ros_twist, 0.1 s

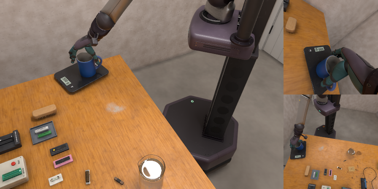R 578 296 98, 0 0 -100, 98 21 0, 96, tips 15 -12 123, 21 105 124, 4 107 125, -13 107 122, -27 104 103. Camera 57 1057 808, 21 -66 -72, -95 -32 1

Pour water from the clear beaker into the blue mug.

twist: {linear: {x: 0.000, y: 0.001, z: 0.091}, angular: {x: 0.03, y: 0.02, z: 0.00}}
gripper: {position: 0.096}
thumb: {thumb_x: 0.000, thumb_y: 0.000, thumb_z: 0.000}
index: {index_x: 0.000, index_y: 0.000, index_z: 0.000}
middle: {middle_x: 0.000, middle_y: 0.000, middle_z: 0.000}
ring: {ring_x: 0.000, ring_y: 0.000, ring_z: 0.000}
little: {little_x: 0.000, little_y: 0.000, little_z: 0.000}
